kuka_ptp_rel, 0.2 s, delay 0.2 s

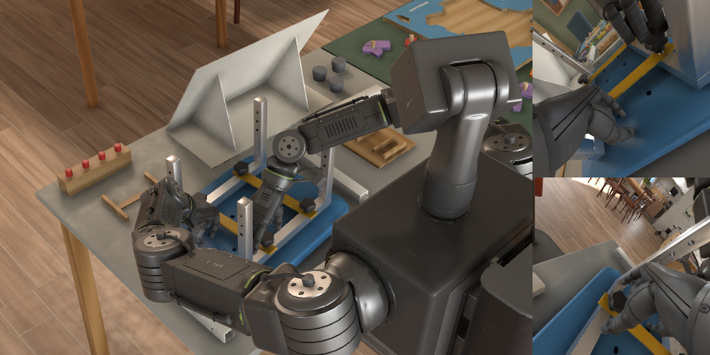R joints 75 36 -102 88 115 -48 -67, 471 -75 83, 0 0 -100, -21 98 0, 48, tips 12 -2 104, 12 80 105, 5 37 61, -8 33 54, -18 33 49. L joints 69 11 -97 48 116 -44 -61, 585 -7 42, 0 0 -100, -17 99 0, 11, tips 13 -22 105, 13 -55 105, 5 -36 62, -8 -34 55, -18 -33 50. Torso joints 704. Base. Camera -323 669 1203, 55 -51 -66, -68 -74 1

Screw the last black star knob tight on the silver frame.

R: PTP_REL {A1 -0.42, A2 -0.91, A3 1.00, A4 -2.78, A5 0.92, A6 -3.92, A7 -5.12}
R: GRIP(48.5)
L: GRIP(10.3)
